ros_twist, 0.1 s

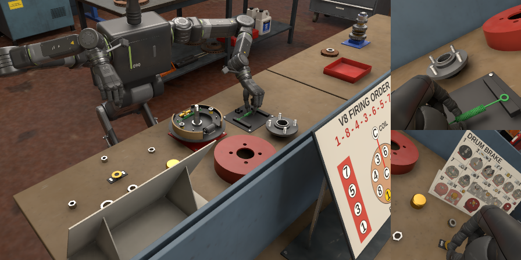R 418 -261 1041, 0 0 -100, 100 -2 0, 0, tips 14 39 123, 18 51 125, 6 44 68, -10 41 61, -21 40 55. L 490 290 842, 24 -23 -94, -97 -15 -21, 0, tips 15 -37 124, 16 -59 125, 7 -44 71, -9 -40 63, -21 -39 56. Base. Camera 1410 -585 1639, -69 44 -58, 55 83 -3

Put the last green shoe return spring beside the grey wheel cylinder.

right_twist: {linear: {x: 0.000, y: 0.000, z: 0.000}, angular: {x: 0.00, y: 0.00, z: 0.00}}
right_gripper: {position: 0.000}
right_thumb: {thumb_x: 0.000, thumb_y: 0.000, thumb_z: 0.000}
right_index: {index_x: 0.000, index_y: 0.000, index_z: 0.000}
right_middle: {middle_x: 0.000, middle_y: 0.000, middle_z: 0.000}
right_ring: {ring_x: 0.000, ring_y: 0.000, ring_z: 0.000}
right_little: {little_x: 0.000, little_y: 0.000, little_z: 0.000}
left_twist: {linear: {x: 0.000, y: 0.000, z: 0.000}, angular: {x: 0.00, y: 0.00, z: 0.00}}
left_gripper: {position: 0.000}
left_thumb: {thumb_x: 0.000, thumb_y: 0.000, thumb_z: 0.000}
left_index: {index_x: 0.000, index_y: 0.000, index_z: 0.000}
left_middle: {middle_x: 0.000, middle_y: -0.001, middle_z: -0.018}
left_ring: {ring_x: 0.000, ring_y: 0.000, ring_z: 0.000}
left_little: {little_x: 0.000, little_y: 0.000, little_z: 0.000}
cmd_vel: {linear: {x: 0.000, y: 0.000}, angular: {z: 0.00}}
